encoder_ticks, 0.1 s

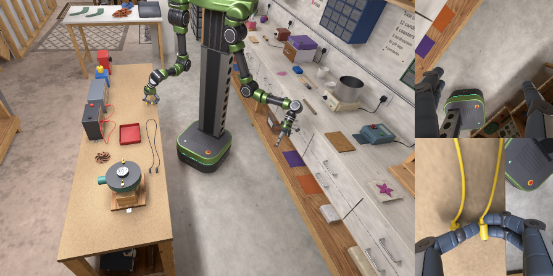R joints -4 -12 118 -27 -80 -128, 428 -231 838, 2 8 -100, -67 74 5, 6, tips 0 -14 126, 12 8 129, -12 12 130. L joints 83 22 78 44 -96 93, 226 740 848, 8 6 -100, 99 -15 7, 126, tips 0 75 145, 12 -74 147, -12 -74 147. Torso joints 638. Base. Camera 1495 877 1972, -62 -35 -70, -53 84 5
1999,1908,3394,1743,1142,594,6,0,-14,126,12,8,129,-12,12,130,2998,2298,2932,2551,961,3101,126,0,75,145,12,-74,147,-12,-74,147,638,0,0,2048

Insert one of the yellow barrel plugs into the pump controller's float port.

2000,1909,3400,1746,1134,589,0,0,-4,122,12,-1,125,-12,3,126,2998,2298,2932,2551,960,3101,126,0,75,145,12,-74,147,-12,-74,147,638,0,0,2048
